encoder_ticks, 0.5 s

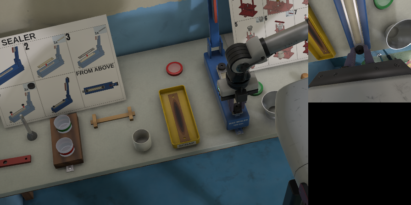R joints 37 104 -100 130 -86 73 90, 575 162 93, 1 0 -100, 2 -100 0, 24. Torso joints 657. Camera -313 453 1384, 60 -3 -80, -19 -98 -10
2472,3228,906,3522,1066,2880,3067,24,657

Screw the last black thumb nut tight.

2471,3242,897,3522,1078,2863,3801,0,658
